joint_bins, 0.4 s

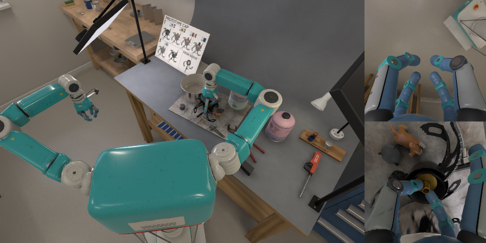R joints 84 71 -65 102 99 -95 -13, 473 -301 934, 0 1 -100, 44 90 1, 10, tips 0 -14 122, 79 0 120, 0 9 122, -78 0 121. L joints 110 85 -89 111 -67 89 -43, 418 330 995, 0 0 -100, 0 -100 0, 25, tips 0 19 123, 19 0 123, 0 -19 123, -19 0 123. Torso joints 341. Base. Camera -258 -107 1737, 61 -3 -79, -11 -99 -5

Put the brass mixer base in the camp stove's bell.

140 131 135 121 139 112 131 55 128 123 129 134 128 124 128 136 129 122 128 124 128 128 128 128 128 128 128 52 128 128 128 128 128 128 128 128 128 128 128 128 128 128 128 128
